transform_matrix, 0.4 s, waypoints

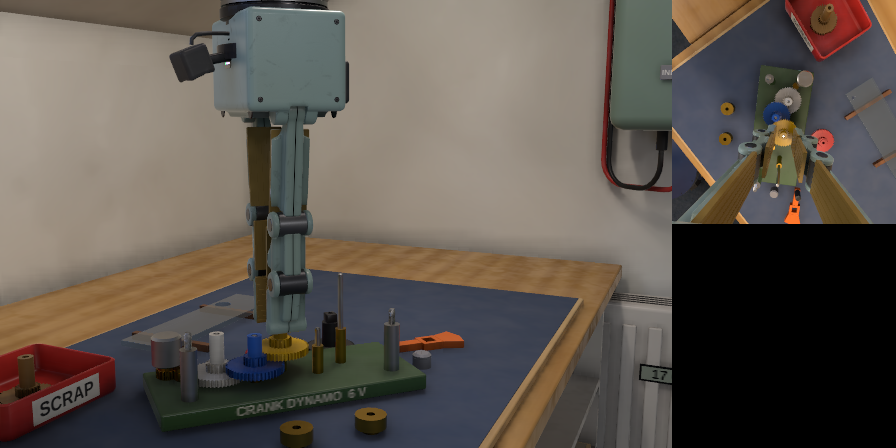R 897 -117 90, 0 0 -100, 75 -66 0, 27. Camera 570 426 259, 44 -88 -16, -89 -45 0
matrix: 0.659 0.752 -0.001 0.897 0.752 -0.659 0.002 -0.117 0.000 -0.002 -1.000 0.090; gripper: 0.027

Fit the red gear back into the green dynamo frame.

matrix: 0.659 0.752 -0.002 0.922 0.752 -0.659 0.002 -0.149 0.000 -0.003 -1.000 0.101
